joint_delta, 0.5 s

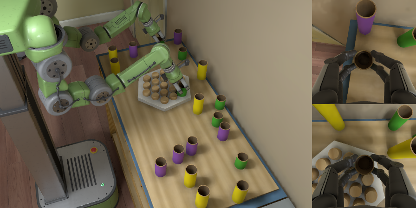R joints -15 -8 67 47 143 98 -106, 620 -88 84, 45 -1 -90, 1 -100 2, 27, tips 19 -20 146, 18 23 146, -18 23 146, -18 -21 146. L joints 14 6 43 60 154 97 -126, 652 322 65, 47 5 -88, 12 -99 0, 32, tips 18 23 147, 18 -25 147, -18 -24 147, -18 23 147. Torso joints 669. Base. Camera 146 -1099 1165, 22 64 -74, 95 -32 0

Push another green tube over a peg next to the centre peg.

R500504502495496509496485t500510497i500485495m500485496r500513496 L500501528506479547482482t500490496i500514496m500513496r500488496 B500500500
